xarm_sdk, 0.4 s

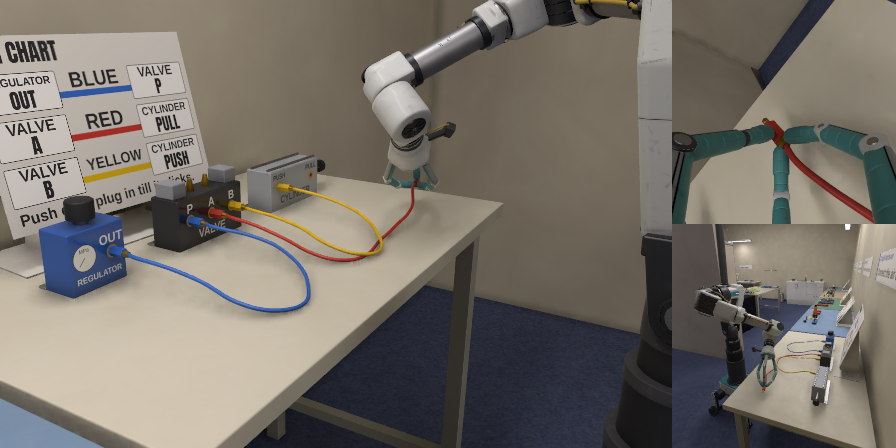R 617 -368 50, 35 -70 -62, -27 56 -79, 11, tips 0 -17 200, 9 2 197, -8 2 197. Base. Camera -114 733 392, 62 -72 -31, -75 -66 1
arm.set_servo_cartesian([616.8, -368.0, 49.9, -128.3, 0.4, -153.8])
arm.set_gripper_position(52)
arm.move_thumb(0.0, -17.5, 199.9)
arm.move_index(9.1, 1.6, 196.7)
arm.move_middle(-8.4, 1.6, 196.7)
base.move(0.0, 0.0, 0.0)

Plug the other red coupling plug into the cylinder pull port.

arm.set_servo_cartesian([642.4, -352.5, 56.8, -127.1, 1.1, -133.8])
arm.set_gripper_position(35)
arm.move_thumb(0.0, -15.9, 200.0)
arm.move_index(-7.0, 0.0, 190.6)
arm.move_middle(7.3, -1.2, 190.9)
base.move(-0.1, 0.0, 0.0)
